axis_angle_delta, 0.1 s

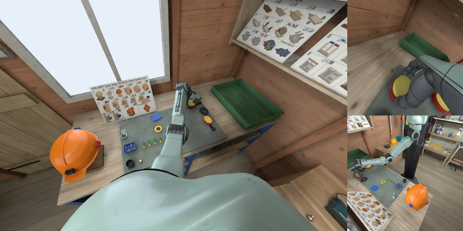R 575 -587 65, 9 -3 -100, -21 -98 1, 68, tips 19 12 149, 31 99 150, 9 99 150, -13 49 78. Base. Head -36 52. Camera 91 -44 780, 50 -36 -78, -59 -81 0

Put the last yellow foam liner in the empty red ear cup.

position: 0.0 0.0 -0.1; rotation: 0.27 0.96 0.00 4.3; gripper: 6.7; thumb: 0.0 0.1 0.0; index: 0.0 0.0 0.0; middle: 0.0 -0.1 0.0; ring: 0.0 0.0 -0.1
base: 0.0 0.0 0.0
head: 0.1 0.0
